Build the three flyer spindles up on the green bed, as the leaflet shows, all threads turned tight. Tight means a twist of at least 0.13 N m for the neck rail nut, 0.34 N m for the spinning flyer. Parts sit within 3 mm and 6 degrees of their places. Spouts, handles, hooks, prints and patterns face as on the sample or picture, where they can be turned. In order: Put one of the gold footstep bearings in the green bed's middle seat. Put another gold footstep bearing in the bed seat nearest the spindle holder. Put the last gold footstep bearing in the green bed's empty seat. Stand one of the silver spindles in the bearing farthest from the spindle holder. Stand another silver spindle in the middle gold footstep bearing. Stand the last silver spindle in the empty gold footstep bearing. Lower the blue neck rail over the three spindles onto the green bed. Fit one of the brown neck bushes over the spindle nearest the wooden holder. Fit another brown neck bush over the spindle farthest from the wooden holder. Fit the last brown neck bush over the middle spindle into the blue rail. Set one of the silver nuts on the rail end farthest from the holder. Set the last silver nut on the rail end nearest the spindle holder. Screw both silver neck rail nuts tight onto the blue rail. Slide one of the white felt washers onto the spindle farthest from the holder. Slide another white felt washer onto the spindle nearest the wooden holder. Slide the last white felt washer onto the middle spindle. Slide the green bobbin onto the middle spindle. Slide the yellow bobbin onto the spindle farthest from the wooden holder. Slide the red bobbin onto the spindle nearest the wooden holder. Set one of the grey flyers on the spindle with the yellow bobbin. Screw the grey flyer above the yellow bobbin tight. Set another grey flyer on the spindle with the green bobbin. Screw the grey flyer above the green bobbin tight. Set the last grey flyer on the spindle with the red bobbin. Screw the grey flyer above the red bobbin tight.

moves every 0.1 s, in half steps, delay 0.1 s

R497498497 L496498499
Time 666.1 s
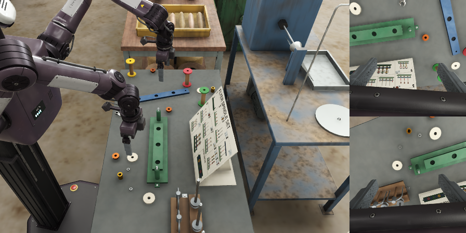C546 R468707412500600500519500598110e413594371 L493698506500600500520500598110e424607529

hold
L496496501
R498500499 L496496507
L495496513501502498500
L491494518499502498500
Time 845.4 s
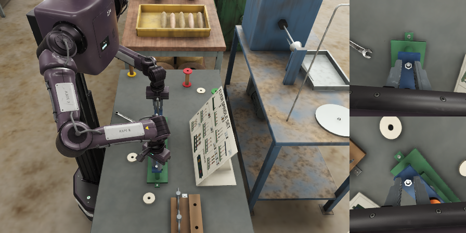C546 R488758419500600500409500541021e431663379 L485758509500600500598500520021e417700568

R498498501500394500500 L499500502498390499500
R498498501500394500500 L499498504500390500500
R498498501500394500500 L499498502500390500500
R499498502500394500500e513482497 L498500501500390500500
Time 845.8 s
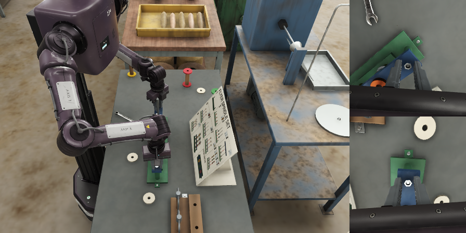C546 R488758419500600500407500463021e432661379 L485758509500600500551500586021e418700571

R498498501500394500500 L497500503500390500500
R499498502500394500500 L499498502500390500500
R499498502500394500500 L499498502501390498500
R499498502502394501500 L498500501501390498500
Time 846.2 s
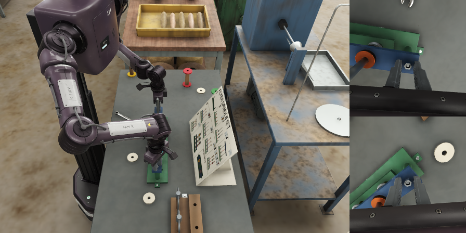C546 R488758419499600500463500407021e435658378 L485758509501600501470499595021e423700573

R497498503502394501500 L498500501500420500500
R498498501501394498500 L498500501500464500500
R498498501501394498500 L499498502
R498498501500394500500e516482500
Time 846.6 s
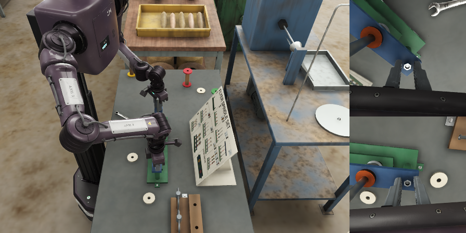C546 R488758419500600500532500405021e436655378 L485758509500600501437499578021e425700574

R499498502500394500500
R500498500500394500500
R499498502500422500500
R499498502500464500500
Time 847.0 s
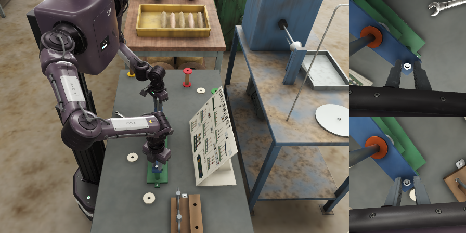C546 R488758419500600500591500459021e439651378 L485758509501600501438499578021e425700574

hold
R498498501500500500479 L498500501500500500479
hold
hold
hold
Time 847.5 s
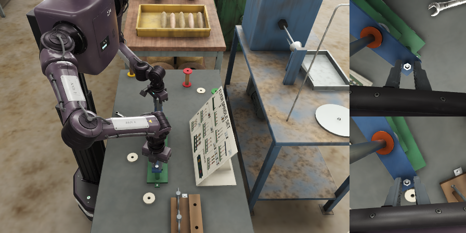C546 R488758419500600500593500462021e439651378 L485758509500600501438499578021e425700574

hold
hold
hold
R500500500498528499500 L498498501500528500500
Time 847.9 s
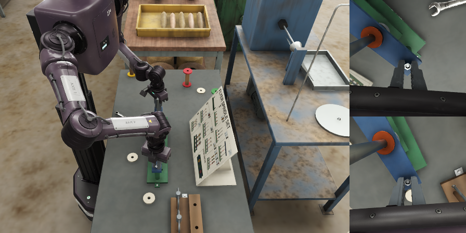C546 R487758419499600500593501462011e439651378 L485758509501600501438500578011e425700574

R500500500498572499500 L498500501500570500500
R500500500498600499500 L499500502500594500500
R502500501499608498500 L499500502500600500500
R502500501499608498500 L499500502500602500500
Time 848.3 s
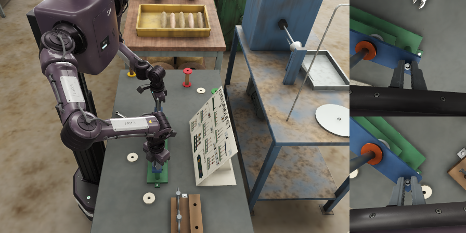C546 R487758419499600500559501419011e437654378 L485758509501600501486500599011e421700573

R502500501498608499500e497512503 L499500502500602500500
R502500501498606499500 L498500499500602500500
R502500501498606499500 L498500499500602500500
R502500501498608499500 L498500499500602500500
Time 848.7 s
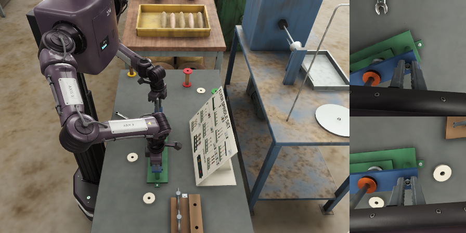C546 R487758419499600500482500402011e435657378 L485758509501600500560500580011e417699571

R502500501499608498500 L498500499500602500500
R502500501499608498500 L498500499500600500500
R500500500500608500500 L498500499500600500500
R500500500500606500500e495510503 L498500499500602500500
